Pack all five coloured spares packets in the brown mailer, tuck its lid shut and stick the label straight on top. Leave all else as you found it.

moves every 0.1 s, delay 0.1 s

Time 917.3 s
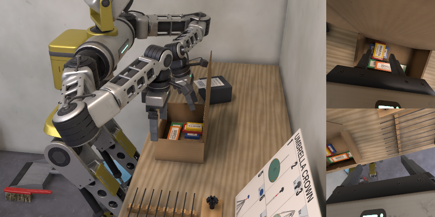C530 R495661504500600500479500402110e449624451 L527686583534594495483500401051e535632653

hold
hold
B497500500
B487500500
B473500500
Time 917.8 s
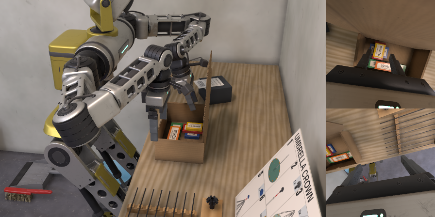C530 R495661504500600500479500402110e448624452 L527686583534594494483500401051e535632653

B459500500
B448500500
B442500500
B440500499
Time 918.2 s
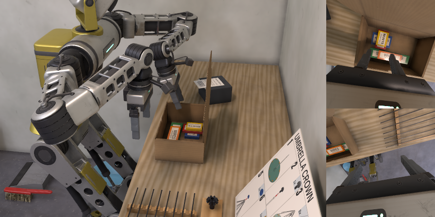C530 R476661508500600500479500402110e426624456 L508686587534594494483500401051e513632658

B444500499
B452500500
B463500500
B477500500
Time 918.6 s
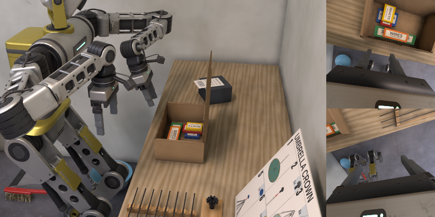C530 R455660512500600500479500402110e409624460 L487686591534594494483500401051e496632661

B491500500
hold
hold
hold
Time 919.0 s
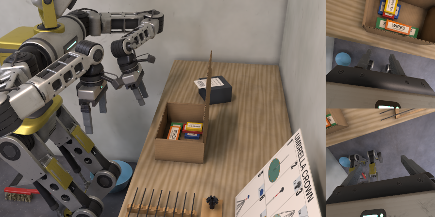C530 R449661514500600500479500402110e403624461 L481686593534594494483500401051e490632663

hold
hold
R514499502501508500494 L511495507498507498500
R528497503501515501488 L522491513495514496500
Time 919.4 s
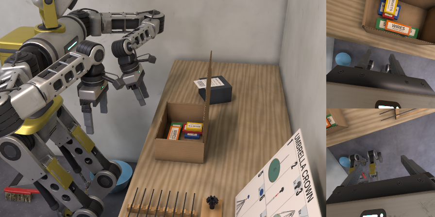C530 R450661513500600500478500403110e403624461 L482686593534594494482500402051e490632663

R534496504502518502500 L526489516494517496500
R533497504502519501494 L525489516494517496497
R532497503501519501500 L525489515494517496500
R533496504501518501494 L525489515494517496500
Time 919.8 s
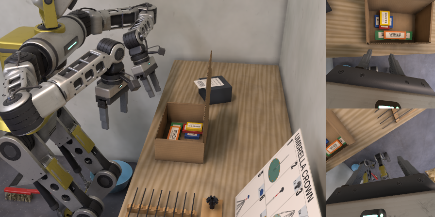C530 R466659515498600503449502414092e418623465 L494680600536590475455493411048e479630686

R533496504502518501500 L525489516494517495500
R533497504502518500494 L525489516494517495500
R533497504501518500500e522495511 L525489516494517496500
R533497504501518501494e522494512 L524489515494517496500
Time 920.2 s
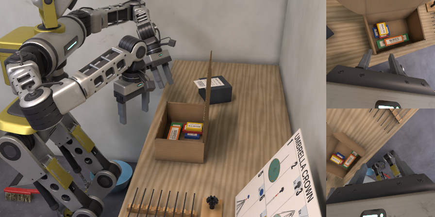C530 R479658517498600506430503429080e426623468 L504676606534585460436489424048e470629697

R533496503502518501500e520495512 L524489516494517496500
R533496503502518501494 L524489516494517495497
R534496504502518500500 L524488516494517495497
R534496504501518500494 L523488516494517495500
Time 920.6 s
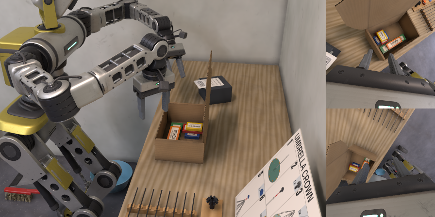C530 R493656518497600509413502451068e435621473 L514671613527579444419487443045e462629704

R533497504501519501500 L523488516494517495500
R533497504502519501494 L523489516495517496500
R534497503502518500500 L523489516495517496500
R534497503501518500494 L523489515494517495500
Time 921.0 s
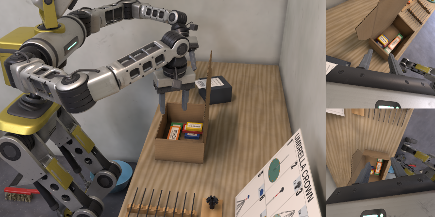C530 R510654520499599513402502480056e447619483 L526665621514571431405489469045e462630704

R533496504501518501500 L523492512494517495500
R533496504502518501494 L524494508495517495500e522501482
R534497503502518500500 L525498501495517495500
R532497503501517500500 L527500496494517495500
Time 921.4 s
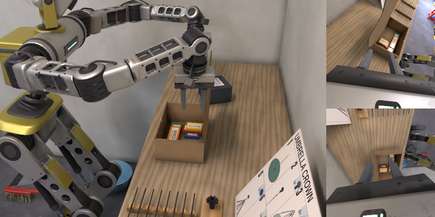C530 R522653521501599515400500504044e454617492 L535663625502565424401493492045e468632699

R520498503500511500500 L527503493494517496500
R507499501 L526503491495515496500
L516503493497509497500
L506501497
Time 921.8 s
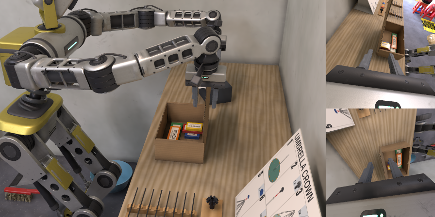C530 R529652522502599515402500517044e459615501 L545664621487559420401499516045e481634683

hold
L500500501500500500500
hold
hold
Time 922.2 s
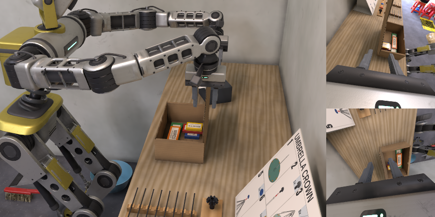C530 R529652522503599515401500517044e459615500 L546664621486558420401500517045e483634679

R500519504 L498512485500500500497
R501536507501500500486 L496522471
R501536505 L496521471500500500488
R501522503500500500500 L497513482
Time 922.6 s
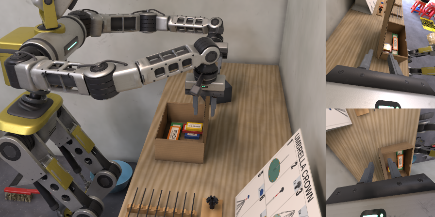C530 R529662523502599516401500517030e459620499 L545670613486558420402500518030e483637678

R500510502 L498506492
hold
hold
R500500500500500500470 L500500501500500500470
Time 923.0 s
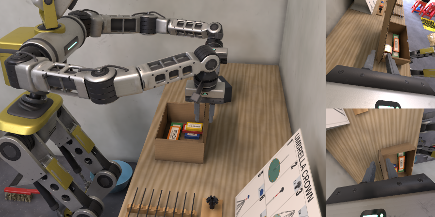C530 R529666524502599515401500517030e459623498 L544672610486558420401500517030e484639677

L500500501
hold
hold
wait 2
R496500501500508500500 L497500500501492500500e491497517
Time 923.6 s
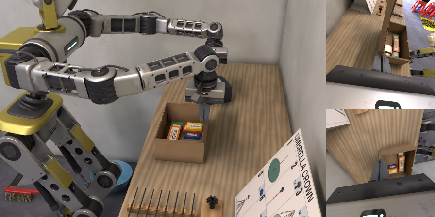C530 R529666524503599515401500517002e459623498 L544672610486558420401500517002e483639677

R492500502500516500500 L493500501501483500500
R491500504500519500500 L490500501501480500500
R491500504500519500500 L491500500500481500500
R492500504500520500500 L492500499501481500500
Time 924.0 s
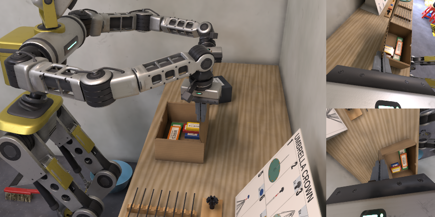C530 R527666525506599514406500535002e456623494 L542672610502559419400500497002e477638688

R492500505500520500500 L492500498501481501500
R492500505500520501500 L492500498501481501500e485488517
R493500506500519501500 L492501497501481500500e488487513
R493500506500519500500 L492501496501481500500e490488510
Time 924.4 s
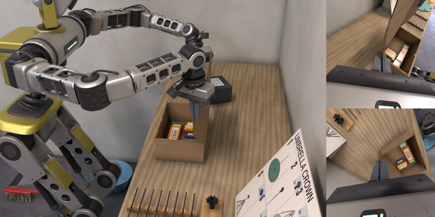C530 R523666527510599512421500561002e453623490 L538672610525559423405500469002e469635698

R494500506500520500500 L492501496501482501500e494489506
R494500507500520501500 L492501495501482501500
R495500507500519501500 L493501495501482501500e500501500
R495500508500519500500 L493501494500482501500e502508498
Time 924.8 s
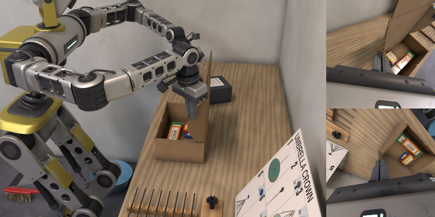C530 R521666530513599509441500581002e452622488 L535672608547558434418501443002e465631701

R496500508500519500500 L494501494500481501500
R497500508500519500500 L495501493500481501500
R497500509500519500500 L496501493501481501500
R498500509500519500500 L496501493500481501500
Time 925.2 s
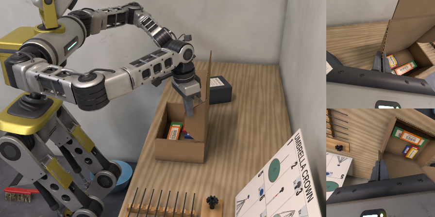C530 R519666533515599505466500594002e452622489 L532672606563558449437500422002e467635699

R498500509501519500500e505495506 L497501493500481501500
R499499510501519500500e504494506 L498501492500481501500
R499500510500520500500 L498501492500481501500
R500500510500520500500 L498501492500481501500
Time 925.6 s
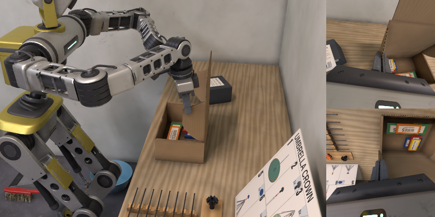C530 R518666537516599501495500600002e454620491 L530672603575558469462500408002e475639690

R500500509500518500500 L498501492500481500500
R497502507500514496500 L496503494499486496500
R492505506499509490500 L493506497498491491500
R487508504498504486500 L489509501498496487500e499513496
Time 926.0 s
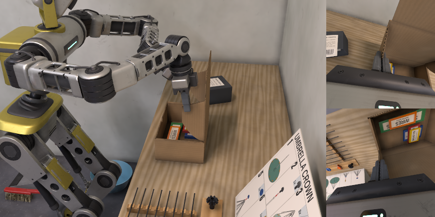C530 R518666541518598496521500598002e455620494 L529672599582556490487500401002e482643677

R484511503497500483500 L487511502498500484500e495514502
R483513502497499481500 L487513503498501482500e493517503
R484514502497499482500 L488514503497501482500
R485515502497499482500 L489514503498501483500
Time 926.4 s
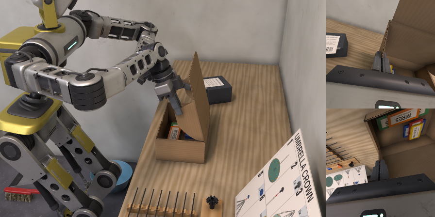C530 R511671542542590491523498597002e450622486 L524676600594534489490498401002e481650677

R486517502496499482500 L490515503498501482500
R488518501496499482500 L490516503498500482500
R489517501497499483500 L491516502498500483500e495518492
R493511501498499490500 L494510501499500489500
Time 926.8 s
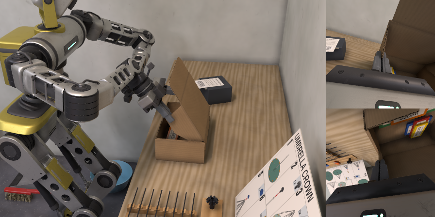C530 R505678543566574488521498598002e446628482 L520682601599505487487497401002e477659677

R497504501500500497500
L500501500
hold
R500500500500500501522
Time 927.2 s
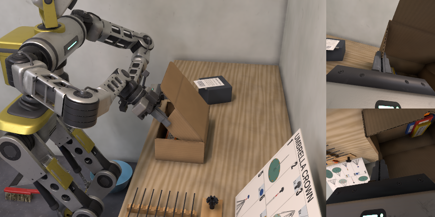C530 R503681543573567487521497598002e446631482 L518685601599495487486497401002e476661675

hold
hold
R501500500500500500500
R499499500
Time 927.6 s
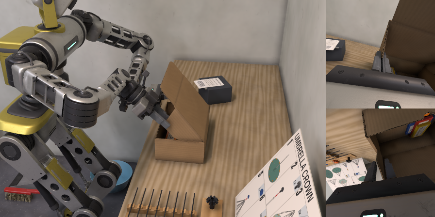C530 R503681543572568487521497598024e446631482 L518685601599495487486497401002e476661675

R490490499500498500500
R481480497499495501504
R483482490499489502500e476484479 Le500500501
R492491483498484503500
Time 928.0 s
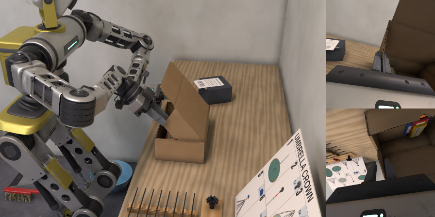C530 R499676543573568489517498599028e443629479 L518685601599495487486497401002e476661675

R497495480498482503503
R498496480498482503506
R500495483498482503500
R502493486498482502506
